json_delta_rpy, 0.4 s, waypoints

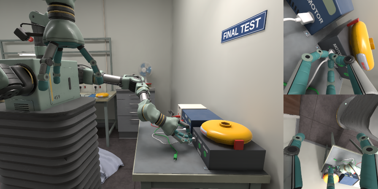R 333 -260 351, 0 0 -100, 0 100 0, 142, tips 0 -82 147, 71 41 147, -71 41 147. L 699 77 52, 84 14 -52, 51 9 85, 6, tips 0 2 144, 14 -7 144, -13 -7 144. Base. Camera 602 -616 386, -19 97 -18, 98 19 -1

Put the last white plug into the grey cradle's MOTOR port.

{"right": {"position": {"x": 1.1, "y": 0.3, "z": -0.3}, "rotation": {"roll": -0.1, "pitch": 0.0, "yaw": 0.0}}, "left": {"position": {"x": 5.0, "y": 2.7, "z": 4.0}, "rotation": {"roll": 0.1, "pitch": -0.3, "yaw": 0.3}, "thumb": {"thumb_x": 0.0, "thumb_y": -4.7, "thumb_z": -2.4}, "index": {"index_x": -28.0, "index_y": 9.0, "index_z": -18.1}, "middle": {"middle_x": 29.0, "middle_y": 9.8, "middle_z": -19.9}}}
